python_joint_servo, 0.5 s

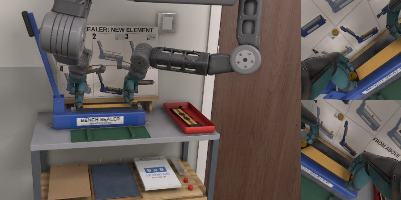R joints -11 4 -62 101 -40 -73 65, 255 96 103, -1 4 -100, 100 2 -1, 30, tips 15 23 125, 24 70 125, 7 66 124, -10 41 66. L joints -47 15 -1 125 -5 -41 16, 264 292 98, 0 10 -100, -100 0 0, 33, tips 15 -23 124, 24 -71 125, 6 -71 125, -10 -40 66. Torso joints 565. Base. Camera -1015 331 504, 93 -23 -29, -23 -97 4
right.servo_j([-0.200, 0.074, -1.077, 1.764, -0.691, -1.274, 1.136])
right.gripper.move(0.030)
right.move_thumb(0.015, 0.023, 0.125)
right.move_index(0.024, 0.070, 0.125)
right.move_middle(0.007, 0.066, 0.124)
right.move_ring(-0.010, 0.041, 0.066)
left.servo_j([-0.826, 0.262, -0.011, 2.178, -0.085, -0.723, 0.271])
left.gripper.move(0.033)
left.move_thumb(0.015, -0.023, 0.124)
left.move_index(0.024, -0.071, 0.125)
left.move_middle(0.006, -0.071, 0.125)
left.move_ring(-0.010, -0.040, 0.066)
torso.move(0.565)
base.move(0.000, 0.000, 0.000)

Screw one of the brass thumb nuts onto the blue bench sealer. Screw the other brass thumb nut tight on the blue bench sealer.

right.servo_j([-0.197, 0.087, -1.060, 1.766, -0.702, -1.290, 1.134])
right.gripper.move(0.029)
right.move_thumb(0.015, 0.029, 0.125)
right.move_index(0.024, 0.065, 0.125)
right.move_middle(0.006, 0.071, 0.126)
left.servo_j([-0.824, 0.260, -0.013, 2.177, -0.086, -0.724, 0.271])
left.gripper.move(0.027)
left.move_thumb(0.015, -0.027, 0.124)
left.move_index(0.024, -0.065, 0.125)
left.move_middle(0.006, -0.066, 0.125)
left.move_ring(-0.010, -0.040, 0.065)
base.move(0.000, -0.001, -0.001)
